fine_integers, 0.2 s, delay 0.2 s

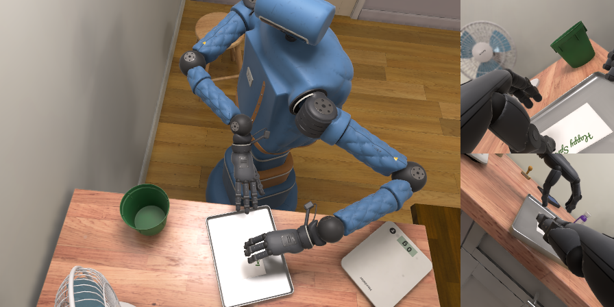R 264 321 1050, 6 22 -97, 23 95 23, 28, tips 58 103 74, 33 143 97, 6 153 101, -22 144 97. L 309 538 1107, 46 -5 -89, -88 9 -47, 59, tips 17 -9 124, 27 -85 125, 6 -84 125, -16 -85 121. Camera 543 742 2161, -21 -44 -87, -94 32 7
26448,32050,105009,3740,30679,3500,2831,5795,10313,7424,3331,14267,9667,560,15321,10134,-2183,14387,9730,30863,53777,110675,-18574,20586,-5077,5919,1661,-889,12379,2700,-8468,12490,560,-8448,12454,-1603,-8531,12091

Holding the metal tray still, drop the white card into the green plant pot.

26411,32096,100549,3732,30675,3554,2880,5789,10363,7452,3343,14262,9673,560,15328,10126,-2166,14437,9672,30917,53763,108711,-18592,20578,-5067,5980,1635,-814,12375,2719,-8470,12493,560,-8462,12453,-1646,-8506,12091
